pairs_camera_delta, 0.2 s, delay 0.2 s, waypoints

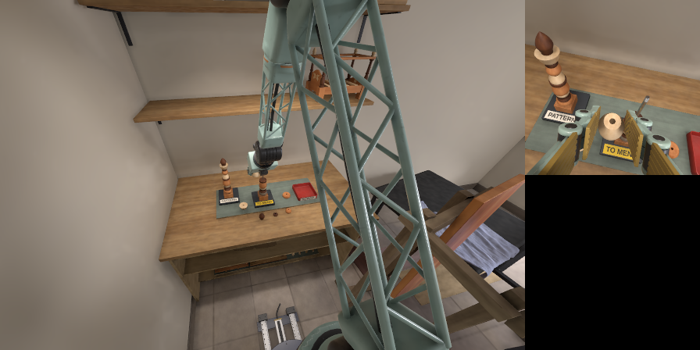R -38 -21 995, -17 20 96, 96 -18 21, 41. Base. Camera 934, 0 -78 -63

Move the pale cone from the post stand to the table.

position x=-27 y=+97 z=+31 rotation rx=+0.0 ry=-2.4 rz=-1.6 grip=-10 | base forward=+0 left=+0 turn_left=+0.0
